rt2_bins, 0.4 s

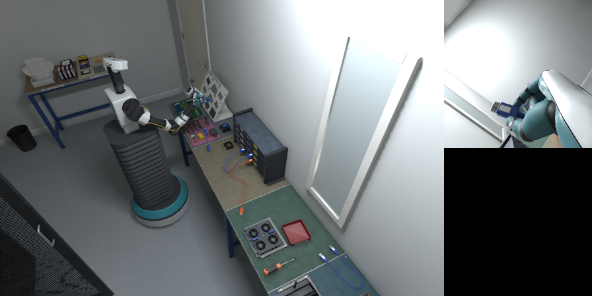R 448 -388 457, 45 -89 10, -89 -44 13, 7, tips 16 30 124, 16 60 125, 7 45 63, -10 43 56, -22 42 51. Base. Camera -247 -1814 1564, 34 62 -70, 84 -53 -6

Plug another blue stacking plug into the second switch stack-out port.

0 128 150 162 123 112 124 255 128 128 128 128 128 128 128 128 128 128 128 128 128 128 128 128 128 128
